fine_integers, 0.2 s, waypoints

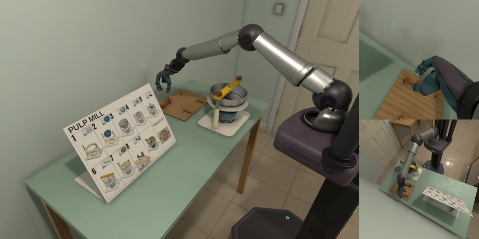R 796 173 128, -1 2 -100, 96 28 -1, 32, tips 15 23 125, 24 70 126, 6 70 125, -10 41 66, -22 39 59. Base. Camera -158 860 719, 64 -53 -56, -64 -77 1
79601,17265,12764,-18707,-24974,-126,3201,1481,2331,12457,2359,7024,12570,646,7040,12548,-1011,4067,6602,-2177,3931,5949,0,0,0

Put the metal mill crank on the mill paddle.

80721,17752,9237,-18994,-25086,-25,3210,1464,2307,12459,2357,6992,12604,644,7039,12552,-1013,4067,6611,-2154,3934,5956,1,8,-1
